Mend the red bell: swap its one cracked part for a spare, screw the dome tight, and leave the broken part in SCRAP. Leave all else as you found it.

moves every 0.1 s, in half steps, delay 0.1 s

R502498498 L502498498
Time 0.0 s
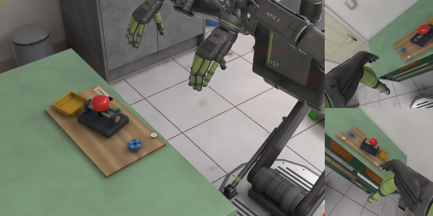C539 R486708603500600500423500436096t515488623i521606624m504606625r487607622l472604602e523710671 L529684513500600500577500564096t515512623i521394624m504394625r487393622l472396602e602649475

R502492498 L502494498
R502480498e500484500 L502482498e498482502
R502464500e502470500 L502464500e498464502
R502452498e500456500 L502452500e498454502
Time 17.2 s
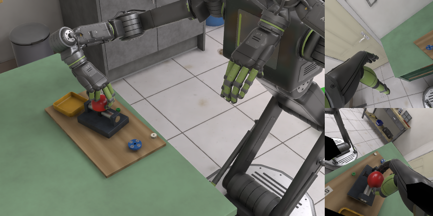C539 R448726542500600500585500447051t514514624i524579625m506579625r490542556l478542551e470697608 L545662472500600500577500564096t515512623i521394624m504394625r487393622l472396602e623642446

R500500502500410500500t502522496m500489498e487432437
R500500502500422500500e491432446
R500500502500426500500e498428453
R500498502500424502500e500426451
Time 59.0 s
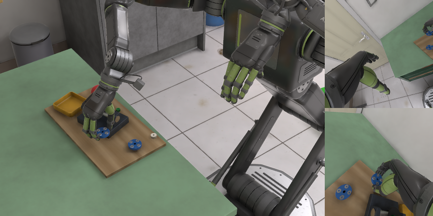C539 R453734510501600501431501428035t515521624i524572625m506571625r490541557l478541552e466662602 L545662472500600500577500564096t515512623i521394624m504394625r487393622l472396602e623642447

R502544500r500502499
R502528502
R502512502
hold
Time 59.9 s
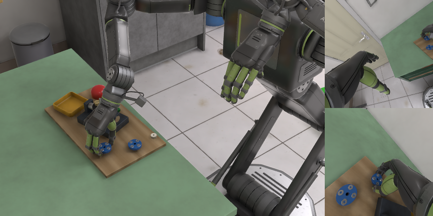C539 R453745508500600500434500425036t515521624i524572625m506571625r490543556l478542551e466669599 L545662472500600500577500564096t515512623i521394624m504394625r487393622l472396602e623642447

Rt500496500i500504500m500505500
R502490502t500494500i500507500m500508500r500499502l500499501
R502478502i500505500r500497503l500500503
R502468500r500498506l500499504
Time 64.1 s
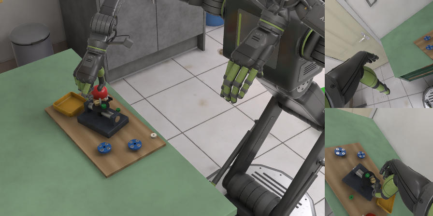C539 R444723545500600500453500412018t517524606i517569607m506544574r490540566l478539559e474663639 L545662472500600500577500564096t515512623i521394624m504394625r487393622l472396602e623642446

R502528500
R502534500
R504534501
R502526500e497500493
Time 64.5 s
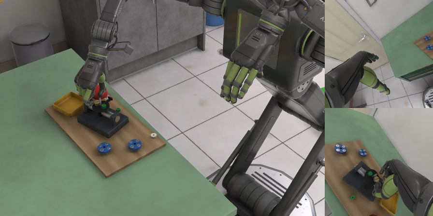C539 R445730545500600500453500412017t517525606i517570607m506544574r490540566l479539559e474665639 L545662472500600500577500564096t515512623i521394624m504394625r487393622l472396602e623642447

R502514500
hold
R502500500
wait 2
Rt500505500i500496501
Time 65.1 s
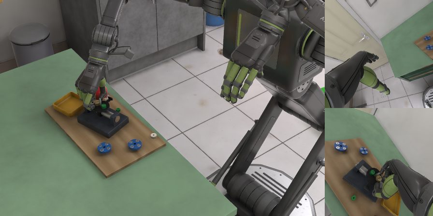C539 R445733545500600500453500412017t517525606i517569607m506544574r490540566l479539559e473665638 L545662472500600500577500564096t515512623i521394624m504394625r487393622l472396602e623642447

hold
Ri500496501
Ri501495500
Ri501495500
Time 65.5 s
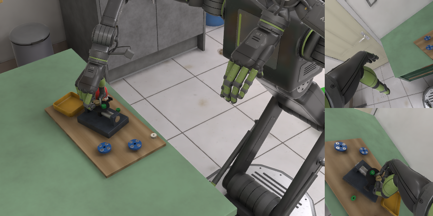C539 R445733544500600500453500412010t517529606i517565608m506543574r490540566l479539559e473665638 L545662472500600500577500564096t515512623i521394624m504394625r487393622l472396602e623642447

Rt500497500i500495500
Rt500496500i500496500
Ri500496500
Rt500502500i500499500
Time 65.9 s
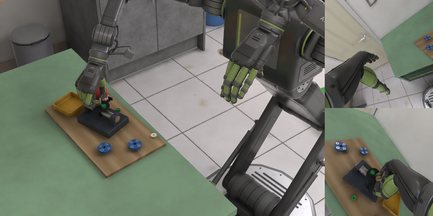C539 R445733544500600500453500412010t517527606i518561608m506543574r490540566l479539559e473665638 L545662472500600500577500564096t515512623i521394624m504394625r487393622l472396602e623642447

Rt501505499i501498499m500500497r500501498l500500498
Rt501505499r500500497l501500497
Rt501504499i501497499m500500497r500500497
Ri500496499m500500497r500500497l501501497
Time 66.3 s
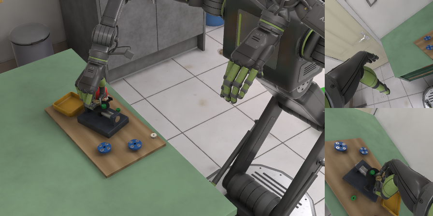C539 R444733545500600500453500412007t518530606i519560607m506543572r490540564l479539557e473665638 L545662472500600500577500564096t515512623i521394624m504394625r487393622l472396602e623642447

Rm500500497r500500497
Rm500500497r500500497l500500498
Rm500500497r500500497l500500498
Rm500500497
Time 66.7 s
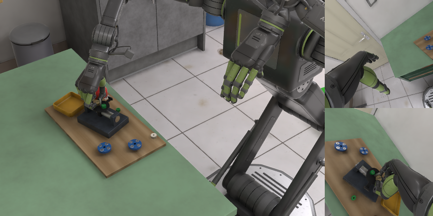C539 R445733545500600500453500412006t518531606i518560608m506543568r490540560l479540555e473665638 L545662472500600500577500564096t515512623i521394624m504394625r487393622l472396602e623642447

R502494500
R502486500m500501498r500501499l500501499
R502468500
R502446500
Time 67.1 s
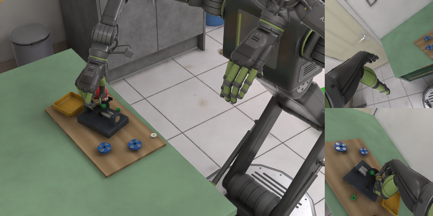C539 R445732545501600500453500412006t518531606i518561608m506544565r490541559l479540553e473665638 L545662472500600500577500564096t515512623i521394624m504394625r487393622l472396602e623642447

R488444510500510500500t499502499r499501499
R461460528500530500500
R442484541500546500500
R438502544500556500500
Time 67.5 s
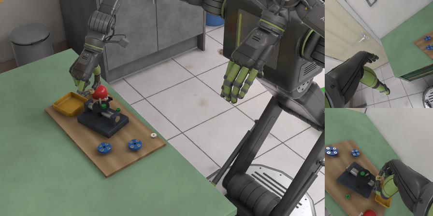C539 R439722548500600500441500420006t518532606i518561608m506545565r490542558l478541553e475663640 L545662472500600500577500564096t515512623i521394624m504394625r487393622l472396602e623642447

R442514541500560500500
R445520539500562500500
R447526538500562502500e491500482
R449534536500562502500e488498476
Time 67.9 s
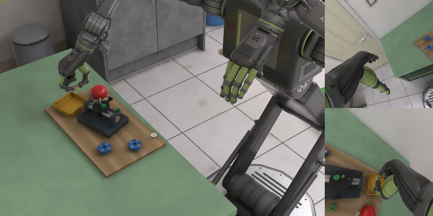C539 R426726557501600500412501453006t518532606i518561608m506545565r490542558l478541553e475664641 L545662472500600500577500564096t515512623i521394624m504394625r487393622l472396602e623642447

R456542531500558502500
R463554526502552500500
R475552518502540500500
R488540508500524502500
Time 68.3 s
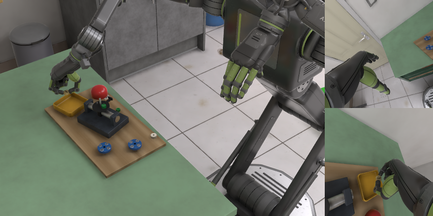C539 R416737563501600500400501492006t518532606i518561608m506545565r490542558l478541553e472665634 L545662472500600500577500564096t515512623i521394624m504394625r487393622l472396602e623642446

R500524502500510502500
R504508501
R504498501500500500500
hold
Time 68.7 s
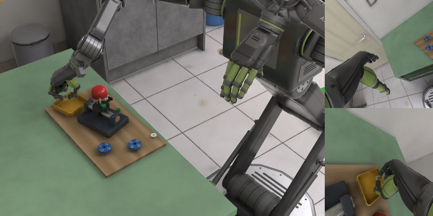C539 R415742564500600500400500500006t518532606i518561608m506545565r490542558l478541553e470667631 L545662472500600500577500564096t515512623i521394624m504394625r487393622l472396602e623642447

hold
hold
R509504497500494500500
R515514496500490500500
R512524500500490500500
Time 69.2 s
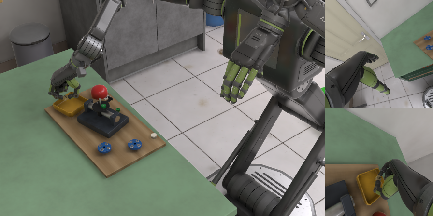C539 R416742564501600500400501498006t518532606i518561608m506545565r490542558l478541553e470667631 L545662472500600500577500564096t515512623i521394624m504394625r487393622l472396602e623642447

R508532501500494500500
R506528501
R504520499
hold
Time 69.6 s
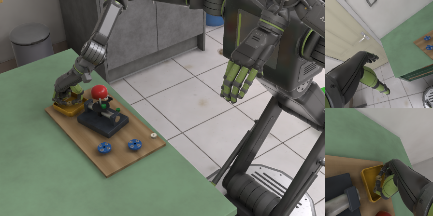C539 R418748564501600500400501493006t518532606i518561608m506545565r490542558l478541553e470669631 L545662472500600500577500564096t515512623i521394624m504394625r487393622l472396602e623642447

R502500500
hold
hold
R502498500500498500500t499501500i500497499
Rt500501500i500499500
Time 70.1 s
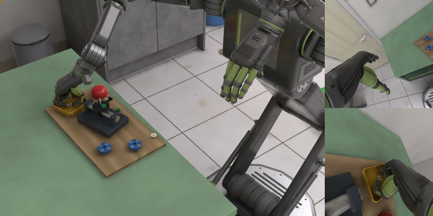C539 R418750564501600500400501493006t518532606i518561608m506545565r490542558l478541553e470670631 L545662472500600500577500564096t515512623i521394624m504394625r487393622l472396602e623642447

Rt500498500i500502500
Rt500496500i499504500
Rt500494501i499505500
R502496500t500496500
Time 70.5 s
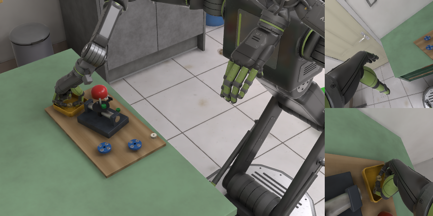C539 R418750564501600500400501492010t517529607i518563608m506545565r490542558l478541553e470670631 L545662472500600500577500564096t515512623i521394624m504394625r487393622l472396602e623642447

R502486500t500499499i500503500
R502472500
R504448501i500501500m500499504r500499502l500500502
R509426497m500500506r500499504l500500503
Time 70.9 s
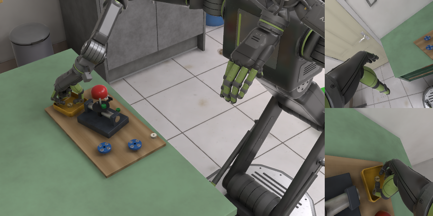C539 R418746564501600500400501492014t517527606i518567608m506544565r490542558l478541553e470669632 L545662472500600500577500564096t515512623i521394624m504394625r487393622l472396602e623642447

R522410490500502500500m500499507l500499503e507466509
R538406478m500500505l500500503
R559418465500504500500m500500503r500500502
R577434456500504500500m500500502r500500502l500500502
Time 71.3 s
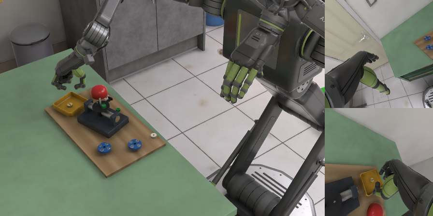C539 R423727560500600500400500494014t517527606i517567608m506543572r490541562l478540556e472663635 L545662472500600500577500564096t515512623i521394624m504394625r487393622l472396602e623642447

R588458450500506500500r500500502
R594474447500506500500r500500502
R597490446502506498500r500500502l501500501
R597502446r500500502e485480433
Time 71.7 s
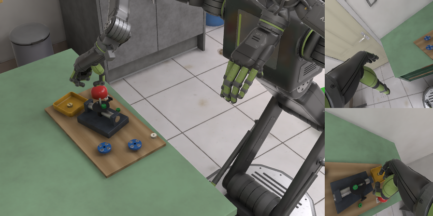C539 R442719550500600500400500498014t517527606i517567608m506543574r490541564l478540558e470659629 L545662472500600500577500564096t515512623i521394624m504394625r487393622l472396602e622642447

R597512446500504500500l501499501
R594518447500506500500
R594526449500506498500
R592532449500506500500
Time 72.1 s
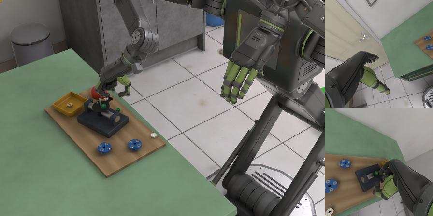C539 R463723538500600500400500502014t517527606i517567608m506543574r490540566l479539559e467656612 L545662472500600500577500564096t515512623i521394624m504394625r487393622l472396602e622642447

R588540450
R583546451500504500500
R578556457
R567562463498504500500e517536412
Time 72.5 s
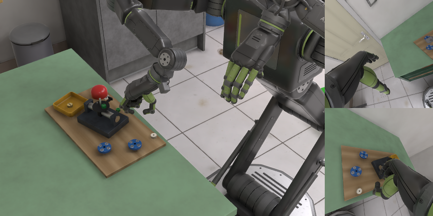C539 R482732528500600501400500505014t517527606i517567608m506543574r490540566l479539559e468659590 L545662471500600500577500564096t515512623i521394624m504394625r487393622l472396602e622642447

R542556479
R520542491
R506522501500500498500
R500506502
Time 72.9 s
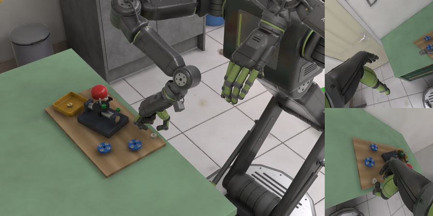C539 R490743523500600500400500507014t517527606i517567608m506543574r490540566l479539559e470666577 L545662471500600500577500564096t515512623i521394624m504394625r487393622l472396602e623642447

hold
hold
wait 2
R501506504t500497500i500503499
R503516507
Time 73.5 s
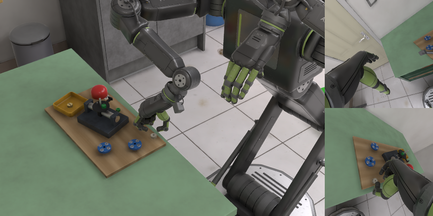C539 R489744523501600500400501507014t517527606i517567608m506543574r490540566l479539559e470667577 L545662471500600500577500564096t515512623i521394624m504394625r487393622l472396602e623642447

R505524505i500502500
R504526503
R502522502
R500516502
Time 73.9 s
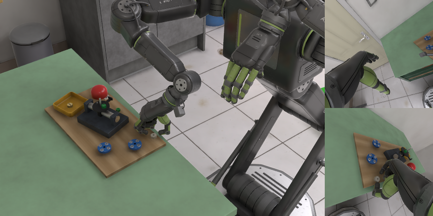C539 R490748524501600500400501507018t517524606i517570608m506543574r490540566l479539559e470670576 L545662471500600500577500564096t515512623i521394624m504394625r487393622l472396602e623642447

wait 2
R502500502
hold
Rt500505500i500496500
hold
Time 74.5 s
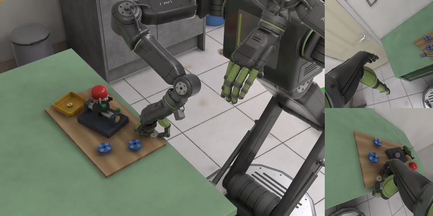C539 R490751524500600500400500507018t517524606i517569607m506543574r490540566l479539559e471671576 L545662471500600500577500564096t515512623i521394624m504394625r487393622l472396602e623642447

R502498502i500495500
Ri500496500
Rt500502500i501496500
Ri501496500
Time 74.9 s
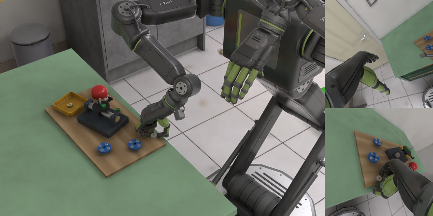C539 R490751524501600500400501507011t518529606i518565607m506543574r490540566l479539559e471671576 L545662471500600500577500564096t515512623i521394624m504394625r487393622l472396602e623642447

Rt500503500i500496500
Rt500503500i500496500
Rt500500499i500499500
Rt500502499i500497499m500500498r500500498l500500499
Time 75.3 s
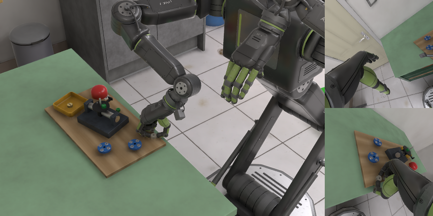C539 R490750524501600500400501507007t517531607i518562608m506543574r490540566l479539559e471671576 L545662471500600500577500564096t515512623i521394624m504394625r487393622l472396602e623642447

Rm500500497r500500497l500500497
Rt501504499i501496498m500500497
Rm500500497r500500497
Rm500500497r500500497l501501498
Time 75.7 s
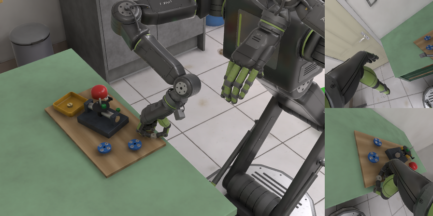C539 R490750524501600500400501507006t518531606i518561608m506543571r490540563l478539557e471671576 L545662471500600500577500564096t515512623i521394624m504394625r487393622l472396602e623642447

Rt500503499i501496499m500500497l501501498
Rm500500497r500500497l501501498
Rm500500497r500501497l500500498
hold
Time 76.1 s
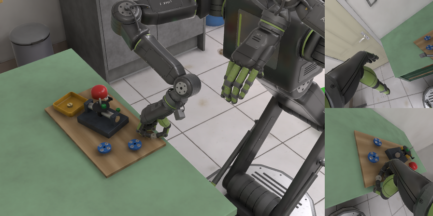C539 R490750524501600500400501507006t518532606i519561608m506544568r490540560l479540554e471671576 L545662471500600500577500564096t515512623i521394624m504394625r487393622l472396602e623642447

Rm500501498l500501498
hold
Rr500501499
R499500504
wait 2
R500492502
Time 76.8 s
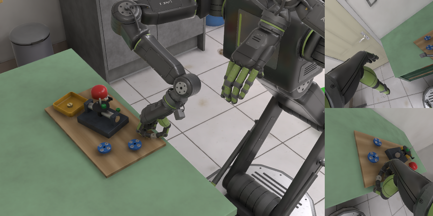C539 R490750524501600500400500507006t518532606i519561608m506545565r490542557l479541552e471671576 L545662471500600500577500564096t515512623i521394624m504394625r487393622l472396602e623642447

R499480504
R495460505500492500500
R491446507500484500500
R475434514500472500500
